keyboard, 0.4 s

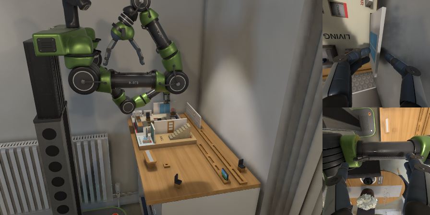R -150 196 988, 0 100 0, 97 0 22, 126, tips 0 -75 146, 12 74 147, -12 74 147. L 36 645 1744, -7 95 30, -21 -30 93, 32, tips 0 28 145, 12 -21 145, -12 -21 145. Base. Camera 1636, 0 37 93, 100 -1 0

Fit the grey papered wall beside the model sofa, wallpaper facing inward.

L> d1 r3 z3 thumb 0 -1 0 index 0 -1 0 middle 0 -1 1
